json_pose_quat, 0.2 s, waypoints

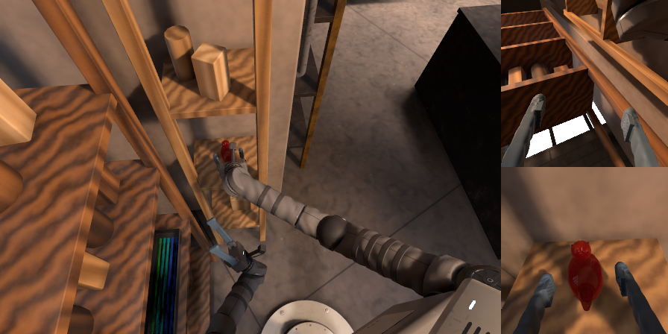R 810 -24 848, 79 -19 -58, -24 -97 -1, 90. L 523 166 906, 53 30 79, 85 -23 -48, 112. Camera 197 167 1838, 46 -21 -86, -47 -88 -4
{"right": {"position": [0.810, -0.024, 0.848], "rotation": [0.054, 0.883, -0.110, 0.454], "gripper": 0.090}, "left": {"position": [0.523, 0.166, 0.906], "rotation": [0.616, -0.317, 0.061, -0.719], "gripper": 0.112}}

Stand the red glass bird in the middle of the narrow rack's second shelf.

{"right": {"position": [0.756, -0.004, 0.876], "rotation": [0.055, 0.882, -0.105, 0.455]}}
